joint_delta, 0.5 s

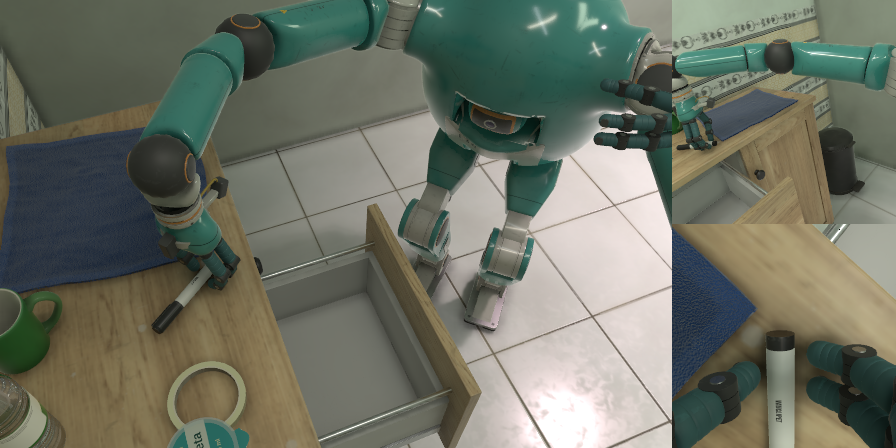R joints 134 58 -84 49 101 -102 -68, 675 -291 820, -7 -2 -100, 3 100 -2, 26, tips 0 -22 146, 12 21 146, -12 21 147. L joints 77 46 37 130 -59 87 -102, 362 155 1044, 7 -99 -9, -96 -4 -27, 126, tips 0 75 145, 12 -74 147, -12 -74 147. Torso joints 229. Camera 1016 92 1524, -56 -27 -78, -43 90 -1

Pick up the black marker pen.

R496501501503499503501492t500504500i500496500m500497500
